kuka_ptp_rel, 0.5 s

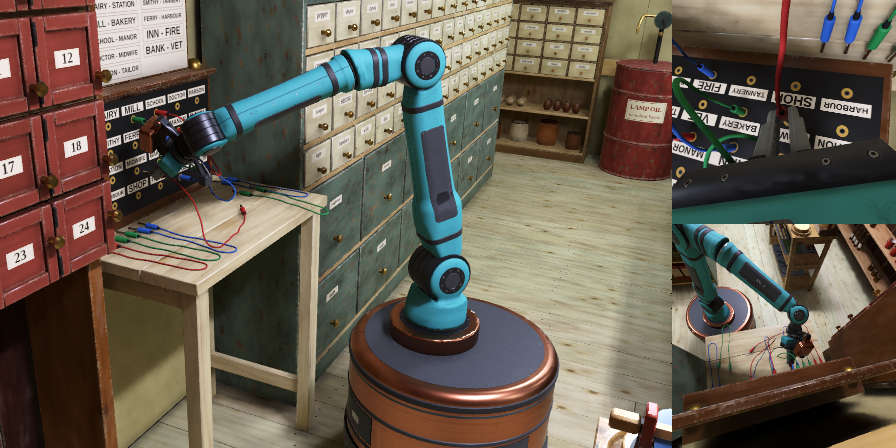R joints -46 7 103 -59 58 65, 688 413 141, 76 -26 -60, 2 93 -37, 13. Camera -354 1794 678, 35 -86 -36, -92 -39 4

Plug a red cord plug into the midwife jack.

PTP_REL {A1 0.42, A2 0.40, A3 -0.49, A4 0.04, A5 -0.29, A6 -0.34}
GRIP(0.2)
